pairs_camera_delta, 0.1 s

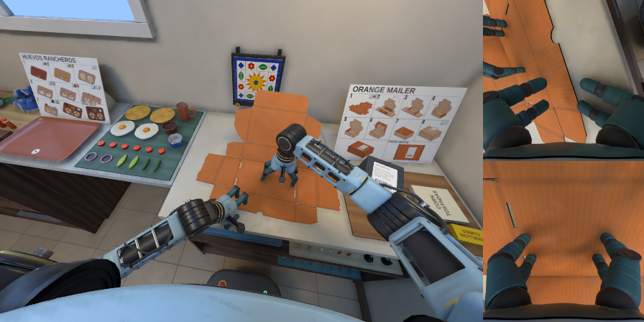R 148 66 664, 1 61 80, -97 -17 15, 101, tips 19 -56 131, 19 62 131, -19 56 131, -19 -53 132. L -10 159 591, 45 11 88, -48 87 14, 40, tips 19 28 112, 19 -28 113, -19 -29 113, -19 27 112. Base. Head 8 52. Camera 579, 0 -62 -79

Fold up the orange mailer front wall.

R: position x=+3 y=+11 z=+10 rotation rx=-1.5 ry=+0.6 rz=-1.7 grip=-15 thumb thumb_x=+0 thumb_y=+0 thumb_z=+1 index index_x=+0 index_y=-4 index_z=+1 middle middle_x=+0 middle_y=+0 middle_z=+1 ring ring_x=+0 ring_y=-1 ring_z=+0 | L: position x=+1 y=-5 z=+8 rotation rx=-0.1 ry=+0.0 rz=+0.0 grip=+1 thumb thumb_x=+0 thumb_y=+0 thumb_z=+0 index index_x=+0 index_y=+0 index_z=+0 middle middle_x=+0 middle_y=+0 middle_z=+0 ring ring_x=+0 ring_y=+1 ring_z=+1 | base forward=+0 left=+0 turn_left=+0.0 | head pan=-0.2 tilt=+0.0
